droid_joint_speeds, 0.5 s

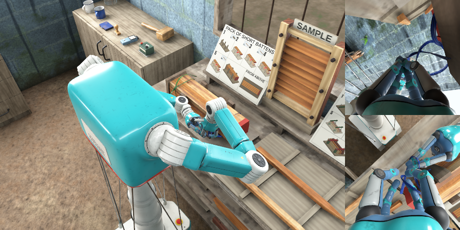R joints 46 37 -56 118 62 -89 71, 353 -96 989, 2 24 -97, 99 10 4, 22, tips 0 -19 123, 16 0 123, 0 16 122, -17 0 122. L joints 31 21 -57 74 -50 47 5, 363 -56 940, -14 -98 -14, 95 -9 -28, 0, tips 0 3 124, 7 0 128, 0 -5 127, -7 0 128. Torso joints 592. Base. Camera -320 -792 2093, 40 58 -71, 79 -62 -6

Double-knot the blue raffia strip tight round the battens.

[0.01, 0.01, 0.01, 0.01, 0.01, -0.01, 0.01, 0.80, 0.000, 0.006, 0.001, 0.003, 0.000, 0.000, 0.000, -0.002, 0.003, 0.003, 0.000, 0.003, 0.00, 0.00, 0.00, 0.00, 0.00, 0.00, 0.00, 1.00, 0.000, 0.000, 0.000, 0.000, 0.000, 0.000, 0.000, 0.000, 0.000, 0.000, 0.000, 0.000, 0.000, 0.000, 0.000, 0.000]
